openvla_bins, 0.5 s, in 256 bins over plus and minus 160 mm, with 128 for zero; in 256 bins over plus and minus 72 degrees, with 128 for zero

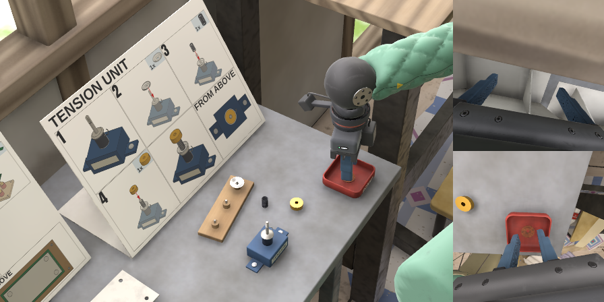R 232 29 1413, 11 70 71, 31 -70 64, 33. L -456 51 1225, 5 69 72, 58 -61 54, 110. Camera 1096, -5 -69 -73

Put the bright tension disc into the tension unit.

70 106 98 128 127 129 106 127 128 128 128 128 128 255
